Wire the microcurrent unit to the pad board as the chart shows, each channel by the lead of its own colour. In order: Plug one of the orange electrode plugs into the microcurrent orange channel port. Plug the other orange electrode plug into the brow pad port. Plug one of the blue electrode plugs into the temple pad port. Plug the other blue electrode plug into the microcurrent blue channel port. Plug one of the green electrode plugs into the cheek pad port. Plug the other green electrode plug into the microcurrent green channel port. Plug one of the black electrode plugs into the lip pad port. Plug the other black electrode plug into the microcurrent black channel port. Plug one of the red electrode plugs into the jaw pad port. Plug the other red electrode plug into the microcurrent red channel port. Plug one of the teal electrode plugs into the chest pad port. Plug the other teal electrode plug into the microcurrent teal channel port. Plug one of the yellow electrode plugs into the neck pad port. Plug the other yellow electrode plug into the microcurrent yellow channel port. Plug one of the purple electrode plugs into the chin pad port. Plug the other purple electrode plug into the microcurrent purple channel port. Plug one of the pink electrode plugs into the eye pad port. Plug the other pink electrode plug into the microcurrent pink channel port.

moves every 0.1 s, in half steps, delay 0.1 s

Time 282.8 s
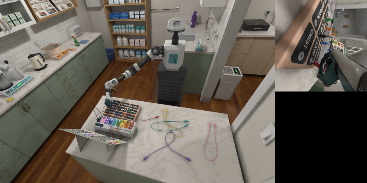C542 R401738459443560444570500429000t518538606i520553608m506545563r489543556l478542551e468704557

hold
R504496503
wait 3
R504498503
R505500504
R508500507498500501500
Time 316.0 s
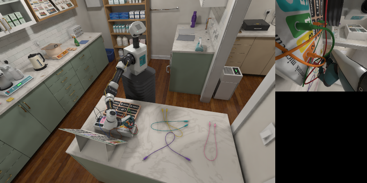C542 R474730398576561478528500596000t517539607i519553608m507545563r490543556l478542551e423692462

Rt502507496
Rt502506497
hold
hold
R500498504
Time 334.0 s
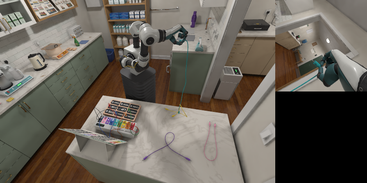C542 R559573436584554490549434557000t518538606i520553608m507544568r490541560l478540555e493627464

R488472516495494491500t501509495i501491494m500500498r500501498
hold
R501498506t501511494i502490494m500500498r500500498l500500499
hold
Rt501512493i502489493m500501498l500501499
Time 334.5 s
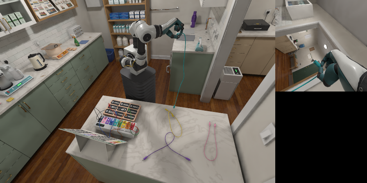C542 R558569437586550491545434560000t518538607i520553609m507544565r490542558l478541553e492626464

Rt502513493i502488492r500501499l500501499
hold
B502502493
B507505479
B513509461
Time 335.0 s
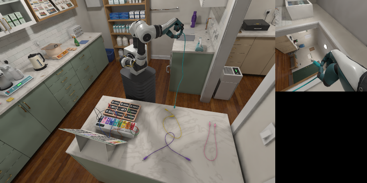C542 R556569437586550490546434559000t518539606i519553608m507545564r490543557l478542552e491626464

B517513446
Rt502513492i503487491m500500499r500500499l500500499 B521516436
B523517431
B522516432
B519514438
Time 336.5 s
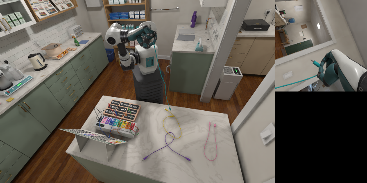C542 R513569411570551449569434529000t518539606i519553608m507545563r490543556l478542551e469626467

B514521439
B511516453
B507510469
B503505485
B501505487
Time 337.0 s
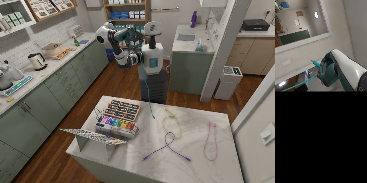C542 R497569409560551438573434517000t518539606i519553608m507545563r490543556l478542551e464626472

B502510475
B504517457
B505523443
B506526434
B507527432
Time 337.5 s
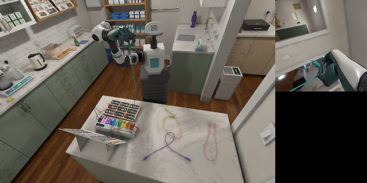C542 R484569414549551429575434505000t518539606i519553608m507545563r490543556l478542551e462626481

B507527433
B506523442
B504518454
B502511471
R500496504
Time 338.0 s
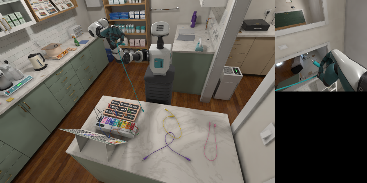C542 R469569421536551422574434491000t518539606i519553608m507545563r490543556l478542551e459626492

hold
hold
hold
hold
hold
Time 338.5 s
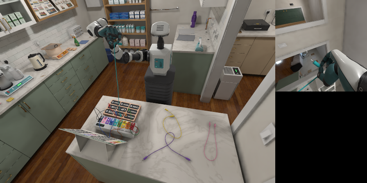C542 R467569422535550421574434491000t518539606i519553608m507545563r490543556l478542551e459626492

hold
hold
hold
R504496503
hold
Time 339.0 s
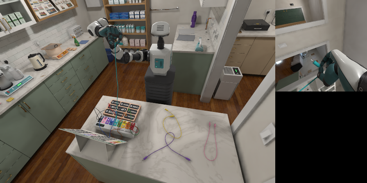C542 R468569422535550421574434491000t518539606i519553608m507545563r490543556l478542551e459626492

R517500502498496501500
R537506500496490505500
R561516498490480508500
R586524498484472513500
R600532504482466512500
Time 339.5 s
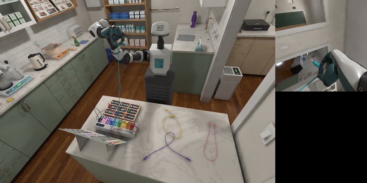C542 R478572422542548423578437503000t518539606i519553608m507545563r490543556l478542551e461630489

R603534509480464513500
R597538515479464512500
R589540521478462510500
R582544525477464508500
R574546530477464508500
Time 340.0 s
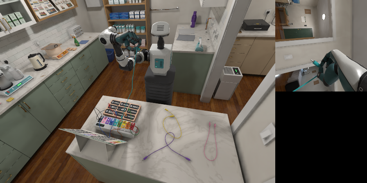C542 R499581424558540429578446533000t518539606i519553608m507545563r490543556l478542551e466643482

R567550534474464507500
R559552536473466506500
R546558538471468505500
R534562541471470505500
R517570539466472505500
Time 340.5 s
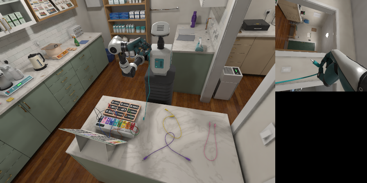C542 R513593433574528439567461563000t518539606i519553608m507545563r490543556l478542551e469658480

R498578538464476506500
R473586529463482507500
R445590521464490509500
R424588512466500509500
R412582505473508513500
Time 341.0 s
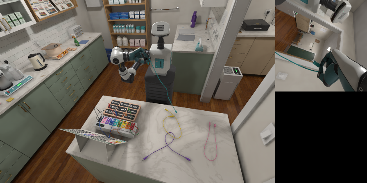C542 R505615440581514443559489580000t518539606i519553608m507545563r490543556l478542551e459675486

R405570502478514514500
R402562500482518517500
R400558501486520517500
R398556501489520517500
R398556506491520516500
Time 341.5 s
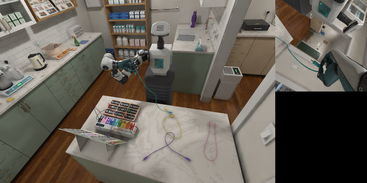C542 R483630439571513431569506572000t518539606i519553608m507545563r490543556l478542551e443681500

R398556510494520517500
R401562516496518518500
R403566519498516517500
R409570521502514517500
R413574525506514515500
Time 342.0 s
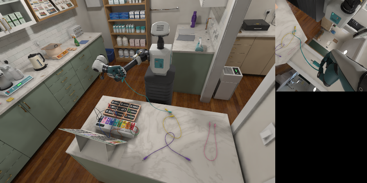C542 R458645442558519421577519561000t518539606i519553608m507545563r490543556l478542551e431684516

R419578527508514514500
R423584531509512513500
R429586532513510511500
R435590536516510507500
R441594537517510506500
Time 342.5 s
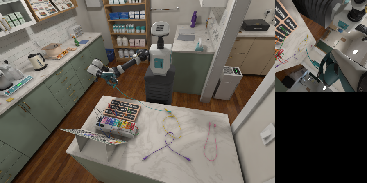C542 R436668449547531418581523555000t518539606i519553608m507545563r490543556l478542551e424687532

R447596541519508505500
R452598542521506505500
R458600544522506502500
R463602545523506501500
R470604549524506498500
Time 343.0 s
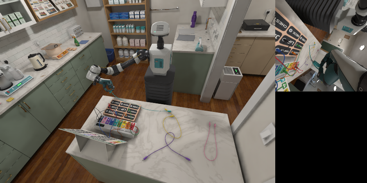C542 R425690457542544421583517553000t518539606i519553608m507545563r490543556l478542551e422690545

R476604552526506497500
R480604555528506496500
R485590552525506495500
R492572543520506496500
R496548530512504498500
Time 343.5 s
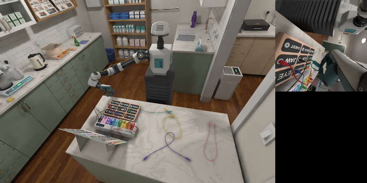C542 R419715469540558429586503551000t518539606i519553608m507545563r490543556l478542551e423692554

R501528518509502500500
R502512508
hold
hold
hold
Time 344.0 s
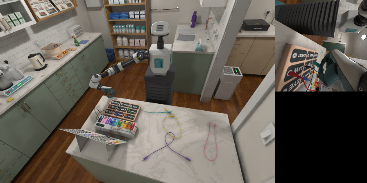C542 R418721473539562432587500550000t518539606i519553608m507545563r490543556l478542551e423693556

hold
hold
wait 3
R501510502
R498526505
R498546505
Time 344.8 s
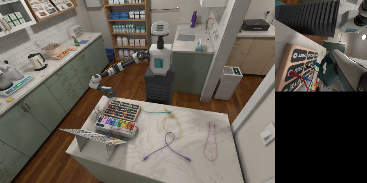C542 R418724473539562432587500550000t518539606i519553608m507545563r490543556l478542551e423694555

R498552505
R501544502
R503526501
R503510501
hold
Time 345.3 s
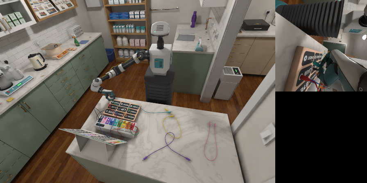C542 R417733473539561432587500550000t518539606i519553608m507545563r490543556l478542551e425698554

hold
hold
R502502504497500499500
R500508504
R498512505496500497500
R501512502
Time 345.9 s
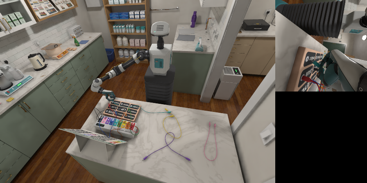C542 R417735474540560431587500550000t518539606i519553608m507545563r490543556l478542551e426699554

R504512500
R508510498
R510508497
R510508497
R508506498
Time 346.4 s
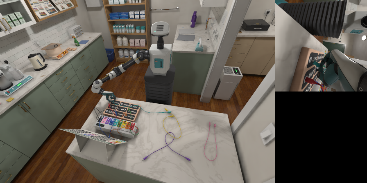C542 R418738473540560431587500550000t518539606i519553608m507545563r490543556l478542551e427701554

R504504500
hold
hold
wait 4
R502500504
R499498507497500499500
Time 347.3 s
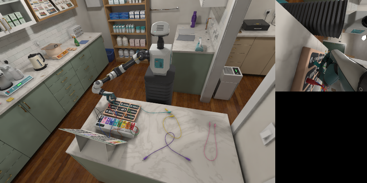C542 R418738473540560431587500550000t518539606i519553608m507545563r490543556l478542551e427701553

R496492514495500498500
R489490522491500496500
R486492528489500492500
R485496531486500492500
R483500532486500492500
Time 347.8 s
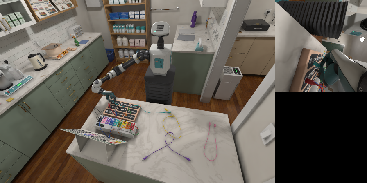C542 R416736476543552426586500550000t516539606i519553609m507545563r490543556l478542551e425698557

R486504528490500494500
R489504522494500497500
R495502512
hold
hold
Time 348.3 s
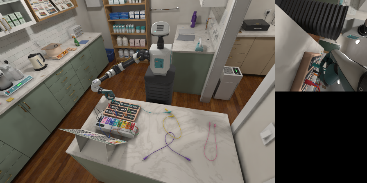C542 R414736480545546423586500551000t516539607i519554609m507545563r490543556l478542551e425697559

hold
R502502504t503516490i504483488
R503508501t504517489i504483487
R503514501i504482487
R501518502
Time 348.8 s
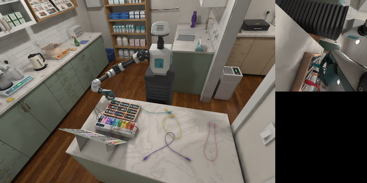C542 R414737480545546423586501551000t516539607i519554609m507545563r490543556l478542551e425697559

hold
R501514502
R501510502
hold
hold
